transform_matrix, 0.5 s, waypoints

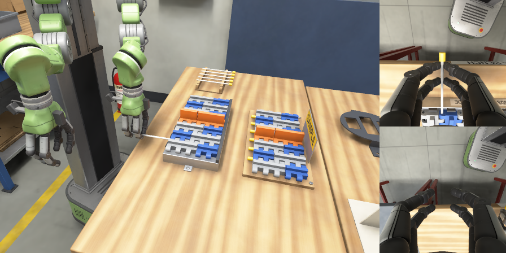R 343 -474 972, 0 0 -100, -25 97 0, 31, tips 19 -24 147, 18 24 147, -18 23 147, -18 -24 146. L 397 -220 895, 0 -1 -100, -24 97 -1, 1, tips 19 7 147, 18 -10 147, -18 -9 147, -18 8 147. Base. Camera 877 -775 1434, -37 73 -58, 88 47 3
right matrix: -0.968 -0.250 -0.001 0.343 -0.250 0.968 -0.003 -0.474 0.002 -0.003 -1.000 0.972; gripper: 0.031; thumb: 0.019 -0.024 0.147; index: 0.018 0.024 0.147; middle: -0.018 0.023 0.147; ring: -0.018 -0.024 0.146
left matrix: -0.971 -0.240 -0.003 0.397 -0.240 0.971 -0.007 -0.220 0.004 -0.006 -1.000 0.895; gripper: 0.001; thumb: 0.019 0.007 0.147; index: 0.018 -0.010 0.147; middle: -0.018 -0.009 0.147; ring: -0.018 0.008 0.147
base: 0.000 0.000 0.000

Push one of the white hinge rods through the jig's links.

right matrix: -0.968 -0.250 -0.001 0.343 -0.250 0.968 -0.004 -0.475 0.002 -0.003 -1.000 0.972; gripper: 0.030; index: 0.018 0.023 0.146; ring: -0.018 -0.023 0.147
left matrix: -0.971 -0.240 -0.002 0.417 -0.240 0.971 -0.007 -0.215 0.004 -0.007 -1.000 0.896; gripper: 0.000; thumb: 0.019 0.001 0.145; index: 0.018 -0.001 0.143; middle: -0.018 -0.002 0.144; ring: -0.018 0.001 0.144
